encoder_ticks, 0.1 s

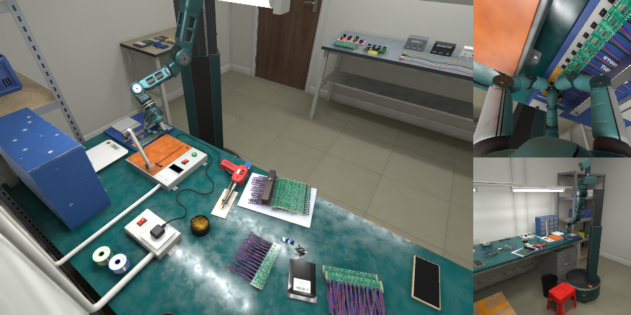R joints 69 12 60 36 -91 63, 245 -262 771, -3 4 -100, -73 -68 0, 12, tips 0 -15 137, 12 7 136, -12 7 137. Torso joints 810. Base. Camera 1396 -67 1560, -74 14 -66, 19 98 0
2835,2183,2728,2453,1009,2770,12,0,-15,137,12,7,136,-12,7,137,810,0,0,2048

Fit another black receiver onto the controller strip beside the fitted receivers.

2835,2170,2777,2454,979,2790,13,0,-15,137,13,7,136,-12,7,137,810,0,0,2048
